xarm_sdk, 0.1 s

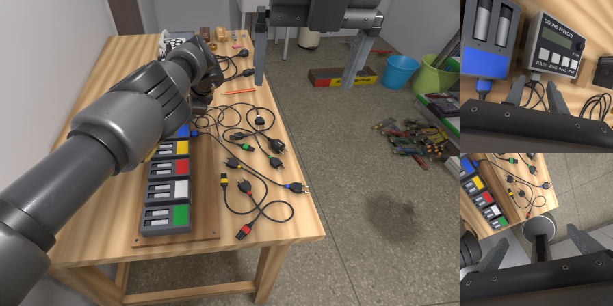R 451 -72 387, 0 0 -100, 0 -100 0, 110. L 773 184 60, 31 38 -87, 90 17 40, 40. Camera 129 5 572, 68 5 -73, 7 -100 0
right.set_servo_cartesian([451.3, -72.2, 386.9, -179.9, 0.0, 0.0])
right.set_gripper_position(850)
left.set_servo_cartesian([773.0, 184.4, 60.0, 155.5, -16.9, 108.4])
left.set_gripper_position(308)

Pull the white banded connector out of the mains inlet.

right.set_servo_cartesian([451.2, -71.8, 387.0, -180.0, 0.0, 0.0])
left.set_servo_cartesian([778.7, 190.9, 42.8, 155.4, -16.5, 108.3])
